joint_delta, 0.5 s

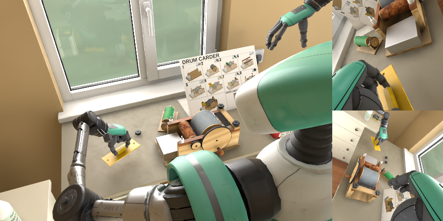R joints 91 53 -40 69 104 -113 -45, 477 -335 1281, -1 1 -100, 28 96 1, 96, tips 15 -12 123, 21 106 124, 4 106 125, -13 107 122, -28 104 102. L joints 51 52 -41 75 92 -73 -57, 546 305 936, 0 2 -100, -43 90 1, 24, tips 15 -20 124, 15 -74 125, 6 -45 62, -10 -42 56, -22 -42 51. Torso joints 315. Base. Camera -215 330 1655, 77 -23 -59, -32 -95 -5

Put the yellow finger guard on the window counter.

R500500500500500500501500 L506439473372517476317485t501483496i502518496m500500500r500500500l500500500 B500500500
